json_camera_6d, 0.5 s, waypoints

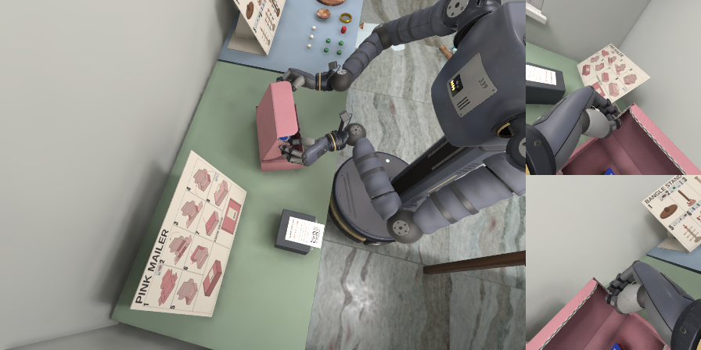R 52 -299 992, -81 58 5, -55 -80 26, 1, tips 16 39 124, 20 56 127, 4 54 127, -13 48 122, -28 49 109. L 71 -94 907, -89 -23 39, 39 -82 41, 1, tips 17 -39 124, 22 -56 127, 4 -54 126, -12 -49 122, -28 -49 109. Base. Camera 973, 1 -39 -92
{"right": {"position": [0.052, -0.299, 0.992], "rotation": [-0.191, -0.178, -0.965, -0.549, -0.796, 0.255], "gripper": 0.001, "thumb": [0.016, 0.039, 0.124], "index": [0.020, 0.056, 0.127], "middle": [0.004, 0.054, 0.127], "ring": [-0.013, 0.048, 0.122], "little": [-0.028, 0.049, 0.109]}, "left": {"position": [0.071, -0.094, 0.907], "rotation": [-0.226, -0.520, -0.824, 0.388, -0.824, 0.414], "gripper": 0.001, "thumb": [0.017, -0.039, 0.124], "index": [0.022, -0.056, 0.127], "middle": [0.004, -0.054, 0.126], "ring": [-0.012, -0.049, 0.122], "little": [-0.028, -0.049, 0.109]}, "base": [0.000, 0.000, 0.000]}

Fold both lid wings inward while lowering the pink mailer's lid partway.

{"right": {"position": [0.087, -0.279, 1.029], "rotation": [-0.214, -0.115, -0.970, -0.563, -0.797, 0.219], "gripper": 0.000, "thumb": [0.014, 0.056, 0.118], "index": [0.020, 0.040, 0.121], "middle": [0.005, 0.044, 0.122], "ring": [-0.012, 0.046, 0.120], "little": [-0.028, 0.049, 0.109]}, "left": {"position": [0.106, -0.089, 0.950], "rotation": [-0.253, -0.574, -0.779, 0.415, -0.792, 0.448], "gripper": 0.000, "thumb": [0.016, -0.055, 0.118], "index": [0.020, -0.037, 0.120], "middle": [0.004, -0.047, 0.123], "ring": [-0.012, -0.046, 0.120], "little": [-0.028, -0.049, 0.109]}, "base": [0.000, 0.000, 0.000]}
